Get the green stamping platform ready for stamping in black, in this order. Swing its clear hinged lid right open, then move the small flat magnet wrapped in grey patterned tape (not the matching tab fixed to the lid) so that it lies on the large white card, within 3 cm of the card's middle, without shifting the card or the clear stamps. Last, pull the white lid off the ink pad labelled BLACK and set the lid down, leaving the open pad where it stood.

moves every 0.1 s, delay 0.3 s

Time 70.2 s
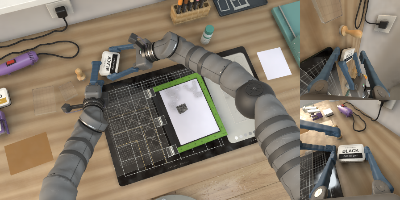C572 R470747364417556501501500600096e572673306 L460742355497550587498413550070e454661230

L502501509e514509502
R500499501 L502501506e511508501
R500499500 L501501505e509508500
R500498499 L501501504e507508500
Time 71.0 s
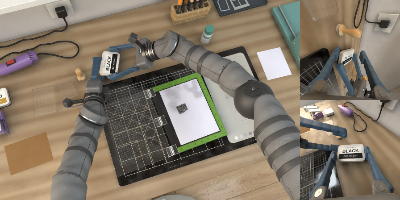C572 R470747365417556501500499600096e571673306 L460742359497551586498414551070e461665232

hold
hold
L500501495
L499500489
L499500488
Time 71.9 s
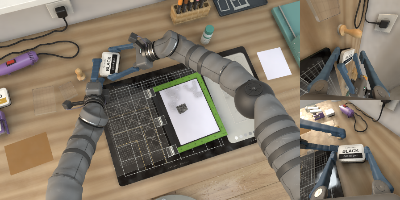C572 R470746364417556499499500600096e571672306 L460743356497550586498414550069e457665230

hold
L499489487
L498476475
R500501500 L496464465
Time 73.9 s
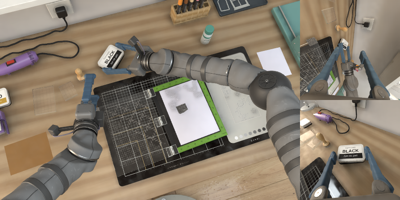C572 R470747371425556535542501591096e578665310 L460714330496550586498414550070e428632216

R503500511501518499500e477489498
R502501507500514499500e484494498
R501500504
R501496501
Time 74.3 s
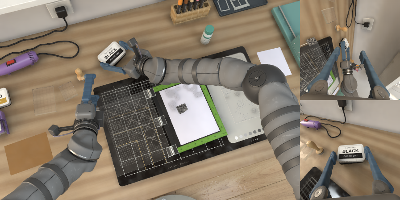C572 R471747375434555551562501579096e571658311 L460714330496550586498414550070e428632216

R500492500
R500487500e506492503
R500486500e507493503
R500490500
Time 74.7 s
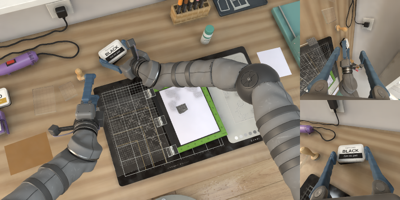C572 R472747376441556559571500571096e567656310 L460714330496550586498414550070e428632216

hold
hold
hold
hold
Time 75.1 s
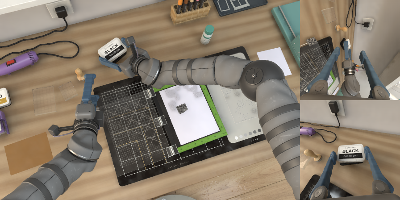C572 R472743376441556559571500571096e569654311 L460714330496550586498414550070e428632216

hold
R521500507
R542501513
R559501519
R563501519
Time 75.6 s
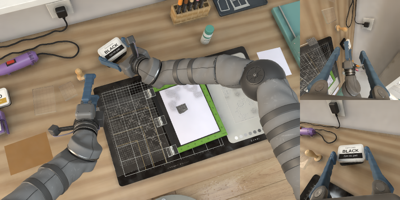C572 R472742376441556559571500571096e569653311 L460714330496550586498414550070e428632216

R560503518
R554507516
R538514511
R521518507
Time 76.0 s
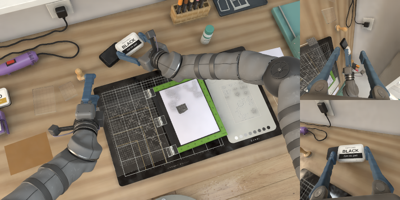C572 R490743383442556559571500571096e583653313 L460714330496550586498414550070e428632216

R507517503
R502513501500500500523
R501508500
hold
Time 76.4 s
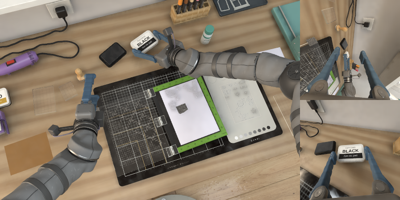C572 R502747387441556558571500571096e594657313 L460714330496550586498414550070e428632216

hold
hold
hold
hold
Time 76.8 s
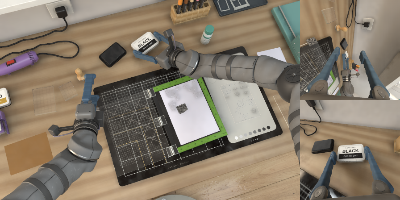C572 R503750387441556558571500571101e594660312 L460714330496550586498414550070e428632216

hold
R506482493 L500500500500500500540
R513464486 L500500500500500500540
R520450480 L500500500500500500540
R523449476500500500505 L500500500500500500540
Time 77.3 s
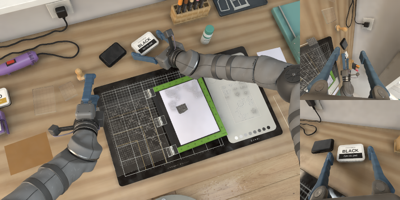C572 R503750387441556558571500571119e594660312 L460714330496550586498414550070e428632216

R524449475e544459495 L500500500500500500540
R525449474e547467490 L500500500500500500517
R524449474e549474486
R523452475e548481483
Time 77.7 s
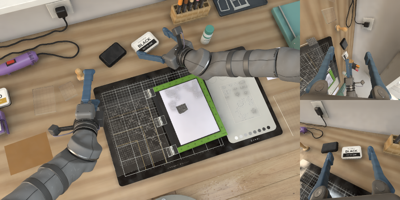C572 R509734380441556559571500571120e604647313 L460714331496550586498414550110e428632216

R516466482e534489487
R508482490e519495492
Re506499497
hold
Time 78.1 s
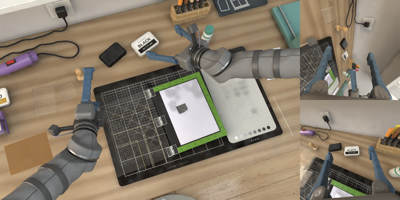C572 R517717372441556559571500570124e620638309 L460714331497550586498413550124e428633215

R500499500
hold
hold
hold
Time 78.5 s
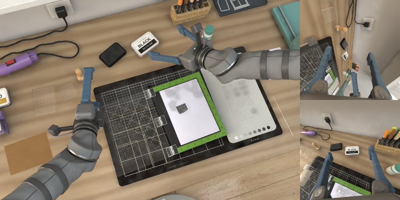C572 R519715371441556559571500571124e625636308 L460714330496550586498414550124e428633215

hold
hold
hold
hold
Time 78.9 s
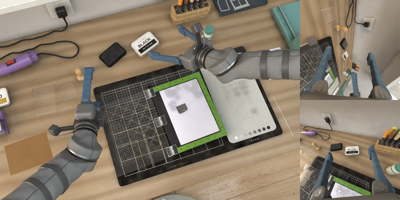C572 R519714371441556559571500571124e625636308 L460714331496550586498414550124e428632216

hold
hold
